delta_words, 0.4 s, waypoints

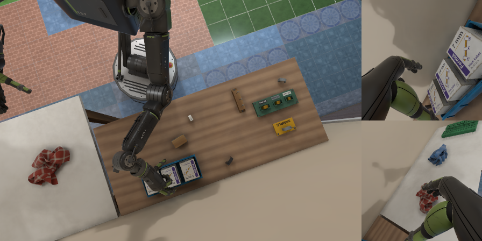R -549 648 113, 53 50 -69, -83 14 -54, 96, tips 15 -12 123, 21 106 124, 4 106 125, -13 107 122, -28 104 102. L -55 840 -165, 61 78 13, -28 6 96, 96, tips 15 12 123, 23 -105 124, 6 -106 126, -10 -40 66, -22 -39 59. Base. Camera 974, 0 100 7, 100 0 0

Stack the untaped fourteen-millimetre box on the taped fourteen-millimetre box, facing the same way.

R right 1 tipaway 0 L left 22 up 22 away 68 tipnear 9 cw 9 tipright 2t500500500i500501500r500499499l500500500 B500500500
